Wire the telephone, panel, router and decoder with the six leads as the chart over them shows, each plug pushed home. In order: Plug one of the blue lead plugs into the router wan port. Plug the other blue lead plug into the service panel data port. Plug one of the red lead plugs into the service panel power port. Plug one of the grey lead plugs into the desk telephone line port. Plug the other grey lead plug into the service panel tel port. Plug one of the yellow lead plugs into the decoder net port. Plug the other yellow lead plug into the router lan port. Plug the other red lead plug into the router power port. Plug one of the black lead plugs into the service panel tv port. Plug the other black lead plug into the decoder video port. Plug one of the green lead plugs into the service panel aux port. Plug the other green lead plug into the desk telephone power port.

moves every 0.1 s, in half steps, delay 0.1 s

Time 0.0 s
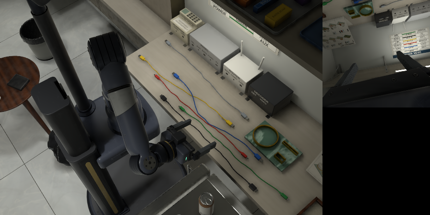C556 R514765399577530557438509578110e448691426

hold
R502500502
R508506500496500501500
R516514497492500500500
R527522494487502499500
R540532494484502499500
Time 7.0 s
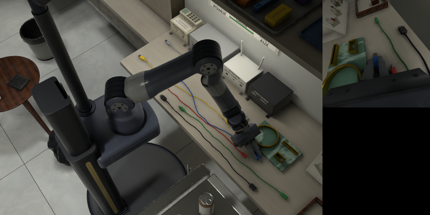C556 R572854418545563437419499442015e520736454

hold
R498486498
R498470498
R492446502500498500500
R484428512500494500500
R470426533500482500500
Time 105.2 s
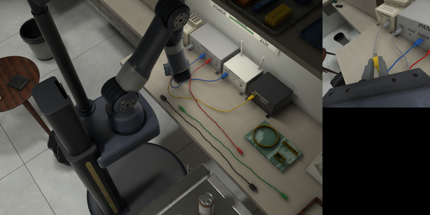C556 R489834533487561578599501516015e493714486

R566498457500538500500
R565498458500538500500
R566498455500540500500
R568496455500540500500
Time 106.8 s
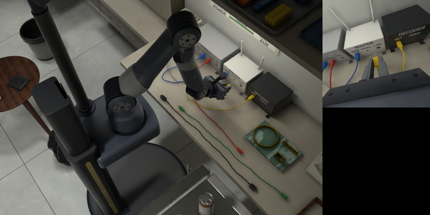C556 R550834496561562549562500422015e502714465

R520508506
R507504505
hold
hold
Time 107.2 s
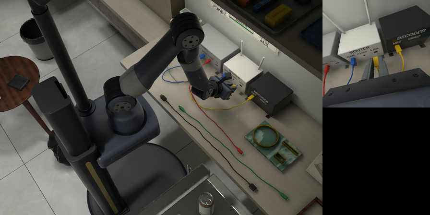C556 R554836497562562548561500421015e504716466

hold
hold
hold
R498498500
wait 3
R502512502
R505526505
R512536510
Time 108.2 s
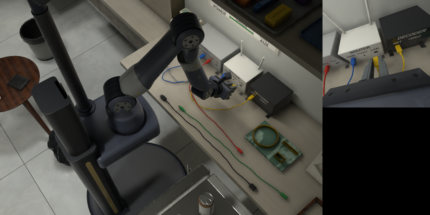C556 R554837498562562548561500421015e505717466

R515540513498502500500
R515528513
R512510510
R511500506
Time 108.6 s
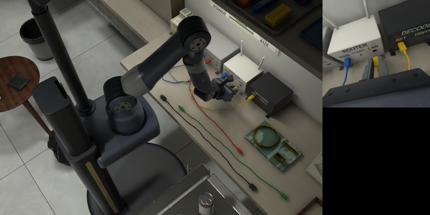C556 R557845501563562547561500420015e510724470

R510498506502500500500
R510498508
R510500508
R512498510502500498500
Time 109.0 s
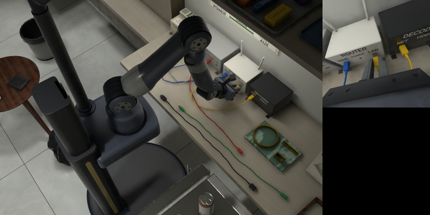C556 R560845502562562548560500420015e510725471

R512498510
R515498511502500498500
R517498513
R521498514503500495500
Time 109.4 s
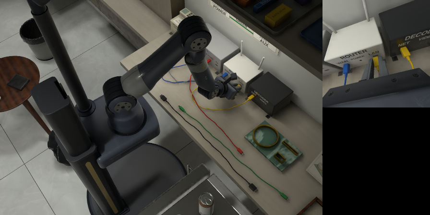C556 R561845503563562548560500420015e511725471

R519496514
hold
hold
R512498508
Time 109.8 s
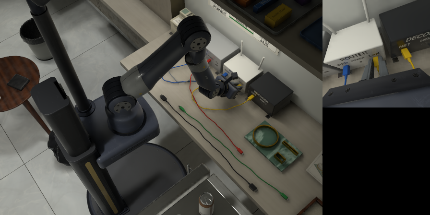C556 R562845504563562547560500420015e511726472

R507498503502498498500
R502498500500500500500
R497498497
R497498497500500500500
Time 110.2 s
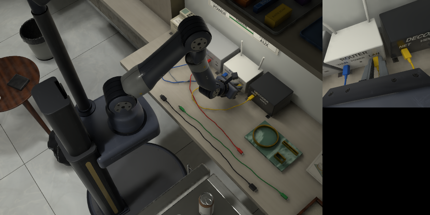C556 R562845504562562548561500420015e511725472

hold
hold
R498498498500500500510
hold
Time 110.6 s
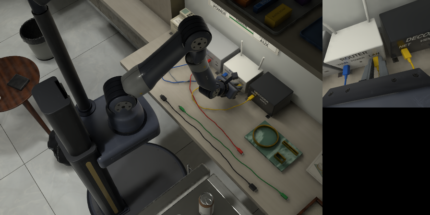C556 R562845504562562548561500420015e511725472

hold
hold
R498496498
R495486495
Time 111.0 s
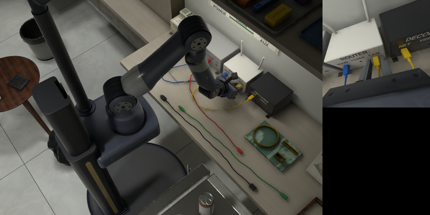C556 R562845504562562548561500420025e510725471

R489474488500502500500
R482454473500508500500
R479440458500516500500
R483450448500526500500
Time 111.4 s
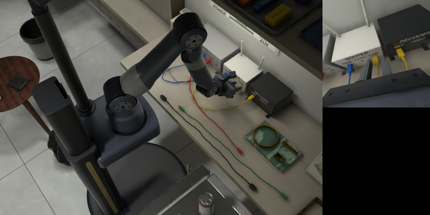C556 R559837500564562545557500418025e507720469

R490466445500534500496
R494480444500538498500
R496488442500540498500
R498494441500540500500
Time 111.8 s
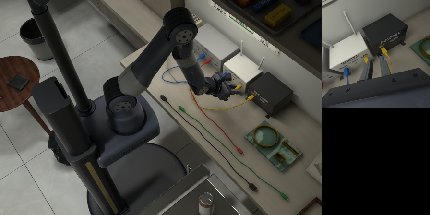C556 R557831488574561527535500406021e499712467

R500496441500538500500
R499498439500538500500
R497500439500540500500
R497500439498540498500
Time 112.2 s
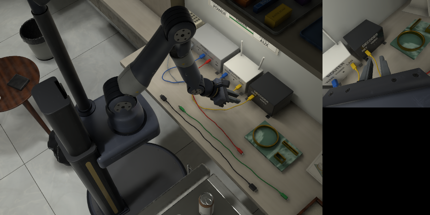C556 R557830475578562506507501400021e498710467

R497500439498540498500
R497500439500540500500
R495498440500540500500
R495498438500540500500
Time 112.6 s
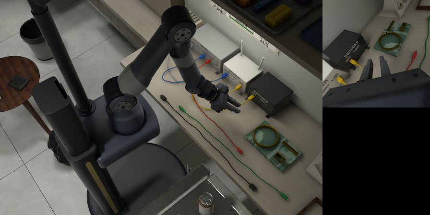C556 R556830462577562482477500403021e498711468

R495500438500538500500
R495500438500538498500
R494500442498540498500
R492500442498540500500
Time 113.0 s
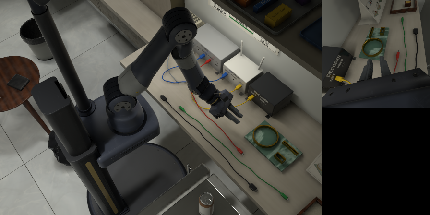C556 R555830448569561461450500413021e499711467

R494504442500538500500
R493512440500538500500
R494520442500538500500
R497536449500530500500
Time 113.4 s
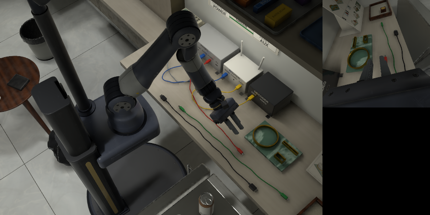C556 R554832436554561443427500431021e502713465

R501550455498522500500
R500546471
R499530488500504498500
R500512498
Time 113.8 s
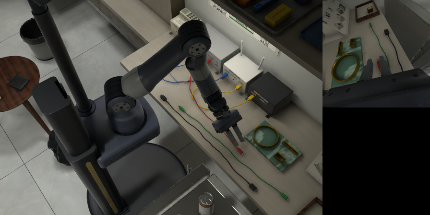C556 R554842428546561435419499442021e510722463

hold
hold
R502506498
R503514493
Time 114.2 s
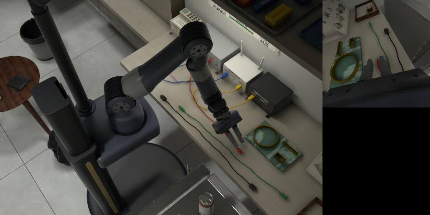C556 R554843428546560435419500442021e511724463

R506528490500500502500
R506538490500502502500
R505540493
R499534496
